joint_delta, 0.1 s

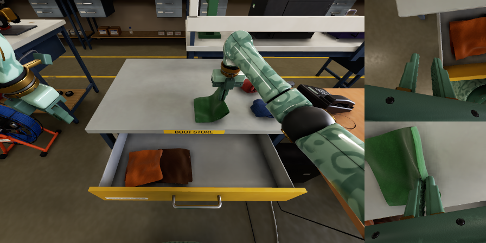R joints 81 12 -43 58 96 -135 79, 662 -169 884, 7 0 -100, 0 -100 0, 5. L joints 80 70 -51 120 130 -128 71, 469 346 965, 18 1 -98, -33 -94 -7, 20. Torso joints 231. Base. Head 0 49. Camera 192 0 1262, 66 0 -75, 0 -100 0

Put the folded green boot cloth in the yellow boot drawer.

R519486494493524477528495 B500500500 E500500
